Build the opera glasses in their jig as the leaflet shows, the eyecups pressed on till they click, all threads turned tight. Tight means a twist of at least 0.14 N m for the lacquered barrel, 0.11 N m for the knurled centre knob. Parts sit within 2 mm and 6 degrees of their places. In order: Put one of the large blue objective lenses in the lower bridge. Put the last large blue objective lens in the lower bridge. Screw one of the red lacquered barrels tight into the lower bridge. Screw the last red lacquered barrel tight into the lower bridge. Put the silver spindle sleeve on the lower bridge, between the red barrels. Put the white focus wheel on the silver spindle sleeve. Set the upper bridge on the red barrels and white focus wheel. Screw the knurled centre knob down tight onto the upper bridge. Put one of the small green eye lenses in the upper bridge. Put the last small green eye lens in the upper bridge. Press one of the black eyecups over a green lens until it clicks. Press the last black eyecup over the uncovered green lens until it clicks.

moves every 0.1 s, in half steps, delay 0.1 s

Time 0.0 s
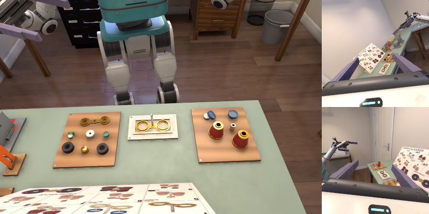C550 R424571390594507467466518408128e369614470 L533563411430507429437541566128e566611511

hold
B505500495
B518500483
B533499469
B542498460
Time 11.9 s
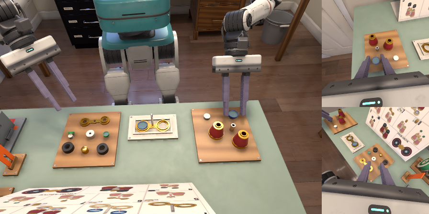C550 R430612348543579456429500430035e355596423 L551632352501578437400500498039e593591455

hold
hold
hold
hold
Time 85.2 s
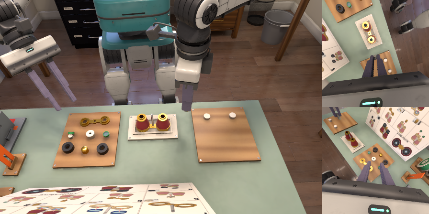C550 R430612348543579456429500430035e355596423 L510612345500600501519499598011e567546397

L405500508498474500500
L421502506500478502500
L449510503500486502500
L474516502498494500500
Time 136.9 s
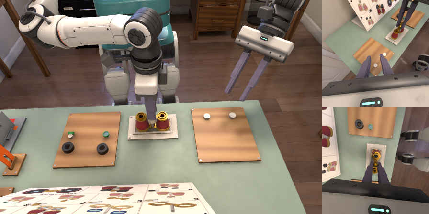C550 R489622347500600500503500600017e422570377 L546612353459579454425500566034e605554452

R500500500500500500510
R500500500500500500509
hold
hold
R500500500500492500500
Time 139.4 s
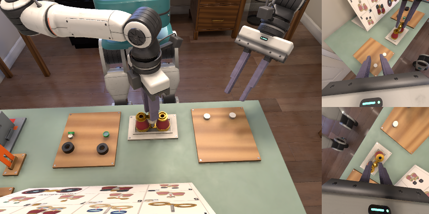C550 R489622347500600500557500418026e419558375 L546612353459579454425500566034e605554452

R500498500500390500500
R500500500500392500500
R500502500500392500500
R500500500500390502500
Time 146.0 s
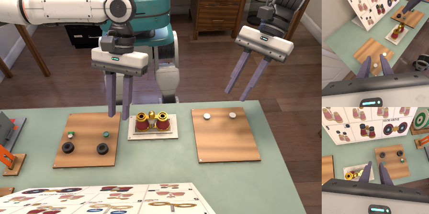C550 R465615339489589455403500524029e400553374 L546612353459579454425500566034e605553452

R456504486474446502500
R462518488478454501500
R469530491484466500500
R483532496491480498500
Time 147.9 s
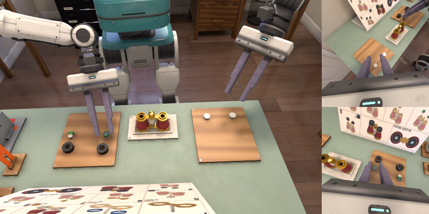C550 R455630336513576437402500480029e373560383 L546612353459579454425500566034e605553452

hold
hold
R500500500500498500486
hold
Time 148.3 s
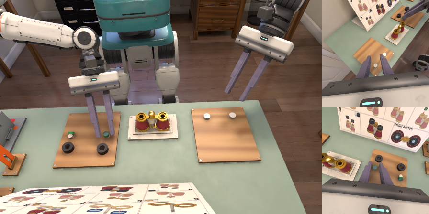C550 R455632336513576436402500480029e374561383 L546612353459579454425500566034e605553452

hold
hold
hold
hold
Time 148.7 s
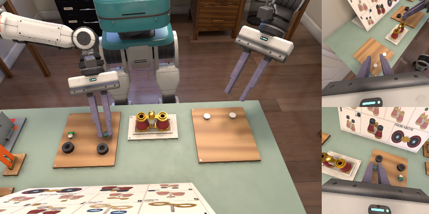C550 R455632336513576437402500479017e373561383 L546612353459579454425500566034e605553452

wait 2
R500484500
R502464501
R513442503500494500500
R526430506502486500500e499460496
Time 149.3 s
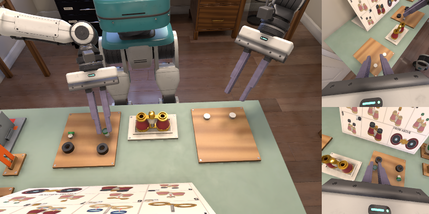C550 R455626336514576437402500479017e373559383 L546612353459579454425500566034e605553452

R550438511502476500500e510460491
R573454516500464500500e518468488
R591476520500456500500e527484485
R597490521500452500500e529492485
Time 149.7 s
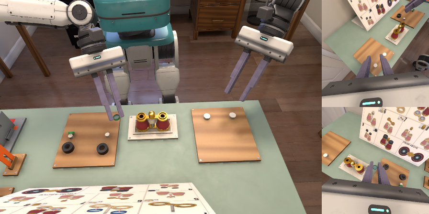C550 R468614339527576441409500458017e375551381 L546612353459579454425500566034e605553452

R600496522500450498500e536496486
R596502523500452498500e538494485 Le500500498
R585502519500456498500
R569502515500464500500
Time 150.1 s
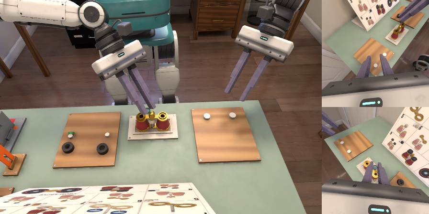C550 R490614344547576455431500428017e383549378 L546612353459579454425500566034e605552452

R543504509500478498500
R520514506500490498500
R507514503500496500500
R502506501500498500500
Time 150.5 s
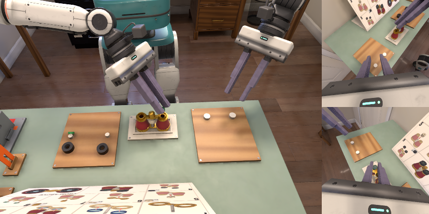C550 R498616345553576462442500419017e388550376 L546612353459579454425500566034e605553452

hold
R500502500
hold
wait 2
R500510500
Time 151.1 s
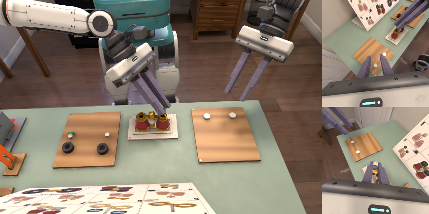C550 R498616345553576463442500418017e389551376 L546612353459579454425500566034e605553452

R500522500
R500522500
R500516500
hold
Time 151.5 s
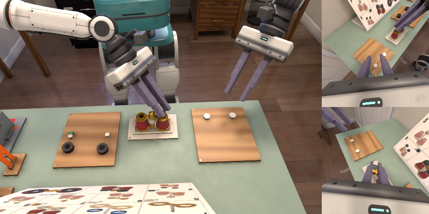C550 R498620345553576463442500418017e389553376 L546612353459579454425500566034e605553452

R500504500500500500507
hold
hold
hold
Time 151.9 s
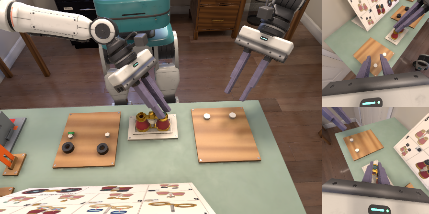C550 R498621345553576463442500418017e389554376 L546612353459579454425500566034e605553452

hold
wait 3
R496484499500496500500
R489470498503490503504
R473472498506478509500
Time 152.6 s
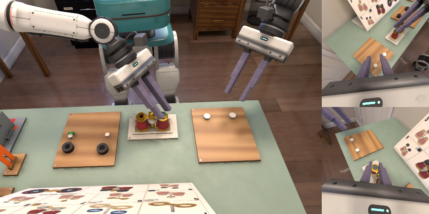C550 R498620345554576463443500418024e388553376 L546612353459579454425500566034e605553452

R456484498508464515500
R448492498508454517500
R444498497506448519500
R440500497505444521500
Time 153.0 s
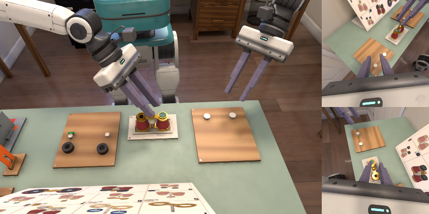C550 R489615345553583480465500406028e383545378 L546612353459579454425500566034e605553452

R436500500503440522500
R434502501501438522500
R432502499498436525500
R434502499493438524500
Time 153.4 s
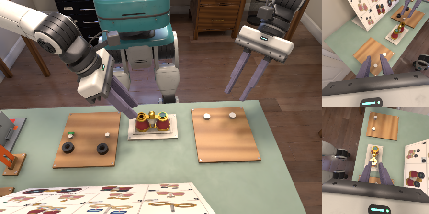C550 R475615344542591504509500400028e382546378 L546612353459579454425500566034e605553452

R434502499491438525500
R432502497489438523500e510482498
R432502497487440522500e499478502
R432502497484440520500e491484504
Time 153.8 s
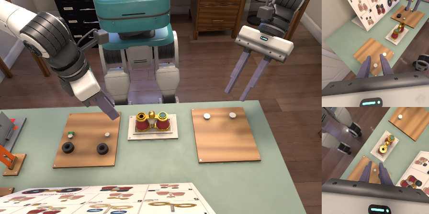C550 R462616344523596513548500413028e384543377 L546612353459579454425500566034e605553452

R432502497484438518500e481484508
R432502497481440515500
R434502497478440511500
R434504497478440509500
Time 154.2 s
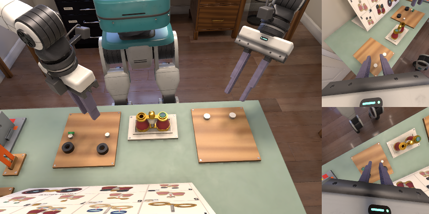C550 R447616343505600507583500444028e380539380 L546612353459579454425500566034e605553452

R434506497477440507500
R442520499481448506500
R454538498484458504500
R471544499490474500500
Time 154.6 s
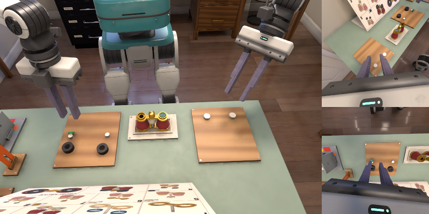C550 R432617343499599489599499486028e366539387 L546612353459579454425500566034e605553452

R488538501496488501500
R498524500
R500510500
R500502500
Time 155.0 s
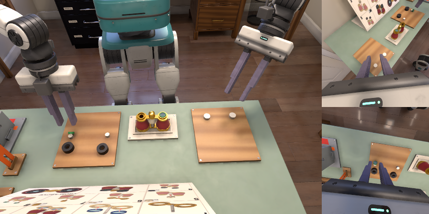C550 R427626343500599483600500504028e362543389 L546612353459579454425500566034e605553452

hold
hold
R500500500
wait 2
R500512500
R500524500
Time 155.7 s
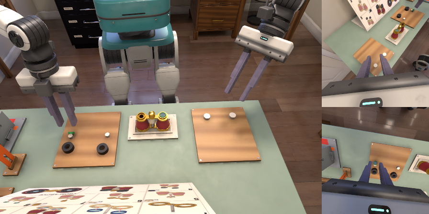C550 R427627343500599483600500503028e363543389 L546612353459579454425500566034e605553452

R500530500
R502530500500500498500
R500526500
R500520500
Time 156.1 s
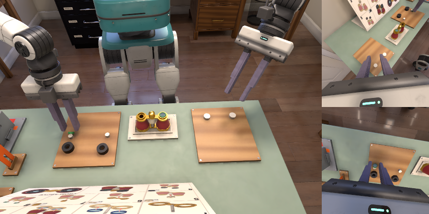C550 R427633343501599483600500503028e363546388 L546612353459579454425500566034e605553452

R500510498
R500504500
hold
R500500500500500500487
R500500500
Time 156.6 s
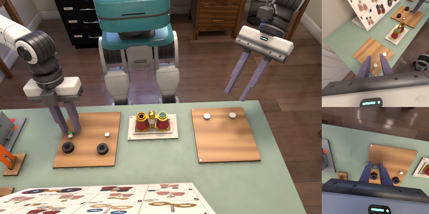C550 R427635343501599483600500503028e363547388 L546612353459579454425500566034e605553452

Re500492500
hold
hold
hold
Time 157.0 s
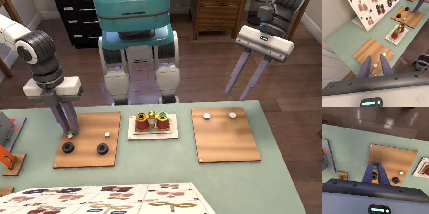C550 R427635343501599483600500503017e363546388 L546612353459579454425500566034e605552452

hold
R500484500
R502464500500502500500
R508440500504508501500
R519426502513516501500
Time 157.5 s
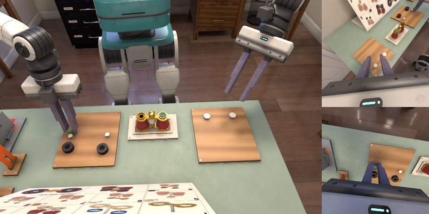C550 R427632342501599483600499503017e363545388 L546612353459579454425500566034e605552452

R537430502520530497500
R550446503526544496500
R556466503532550495500
R561480504533552490500
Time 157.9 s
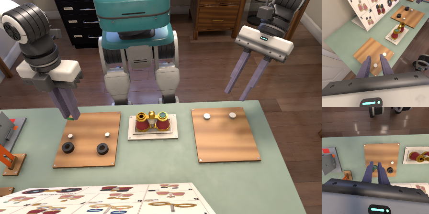C550 R435617343500600497598499480017e371540384 L546612353459579454425500566034e605552452

R561492504530554487500
R561498504527554483500
R561500504526552480500e513516495
R561500504524552478500
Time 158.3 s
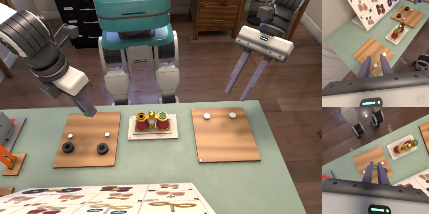C550 R446614344510598516585500447017e381542379 L546612353459579454425500566034e605552452

R560498503521554475500
R560498503518554473500
R560498503516554470500
R561498504513552468500
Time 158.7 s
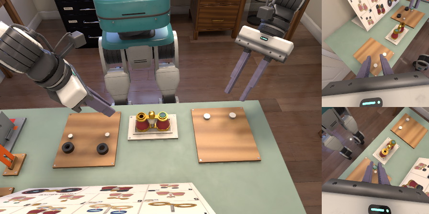C550 R460614345536590524556500417017e380547379 L546612353459579454425500566034e605553452

R561500504511552467500
R560500503507552468500
R554500504503548470500
R546502504502542473500e470508519
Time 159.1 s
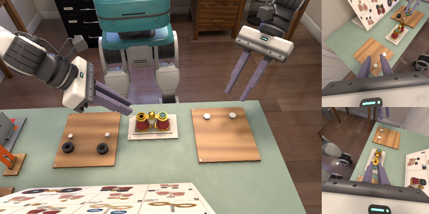C550 R475614346566574509514500401017e371554384 L546612353459579454425500566034e605553452

R531508503500528482500e486506509
R516512500500516490500e491506506
R506510501
R502504500500502498500
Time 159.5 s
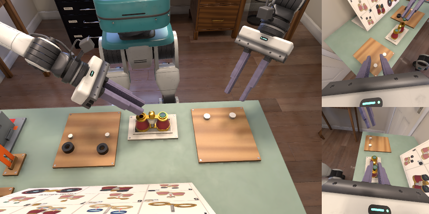C550 R483615346576564493491500400017e367556386 L546612353459579454425500566034e605553452

hold
hold
hold
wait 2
R500512500
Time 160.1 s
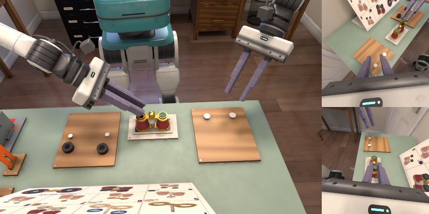C550 R483616346577564492490500400017e367556386 L546612353459579454425500566034e605553452

R500522500
R500520500
R500514500
hold
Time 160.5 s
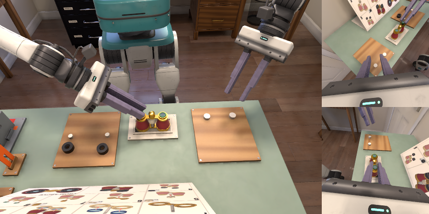C550 R483619346577564493490500400017e367558386 L546612353459579454425500566034e605553452

R500504500500500500507
hold
hold
hold
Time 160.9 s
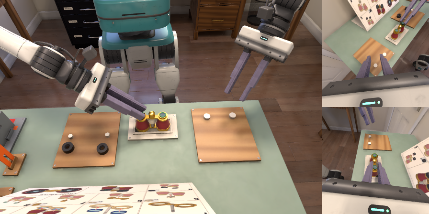C550 R483620346577563492490500400022e367558386 L546612353459579454425500566034e605553452

hold
hold
R498488499500504500500
R490478494500508502519
R478482483501520504500
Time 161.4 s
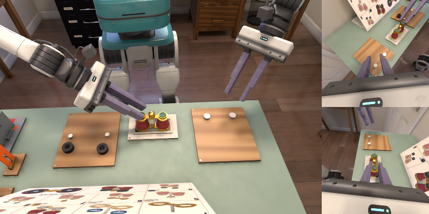C550 R483620346577563492489500401024e367558386 L546612353459579454425500566034e605553452

R465490473501534506500
R458496469501542506500e483454508
R455498465503544505500e480484513 Le500500500
R450502460504548507500e481510515 Le500498502
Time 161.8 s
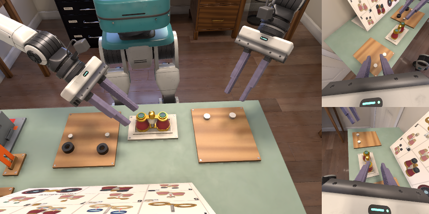C550 R474617340569567473463500407043e363549388 L546612353459579454425500566034e605553452

R443502456504556507500e488516511
R440500452506560507500e495518505
R442500452505558505500e502516500
R450512460505550505500
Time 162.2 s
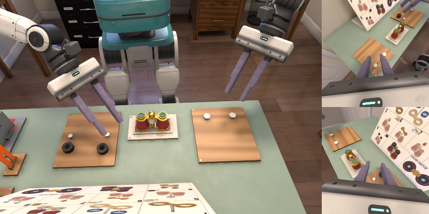C550 R462617330549572450429500430043e360551390 L546612353459579454425500566034e605553452

R462528470505538503500
R475536479503526503500
R488532491500512502500
R496522499500504500500
